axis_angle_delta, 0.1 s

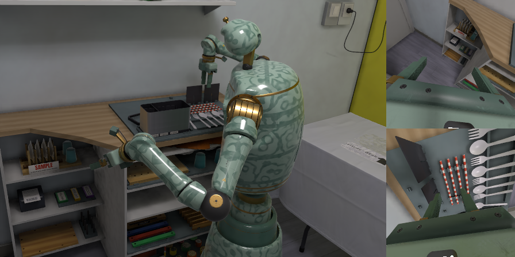R 288 -496 152, 1 0 -100, -60 80 -1, 47. L 534 298 93, 71 -41 -57, -49 -87 1, 110. Base. Camera 103 1429 782, 11 -90 -42, -99 -15 7

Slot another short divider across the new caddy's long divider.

right position: 1.4 -1.9 0.0; rotation: 0.01 1.00 -0.03 0.4
left position: 0.0 0.0 0.0
base: 0.0 0.0 0.0
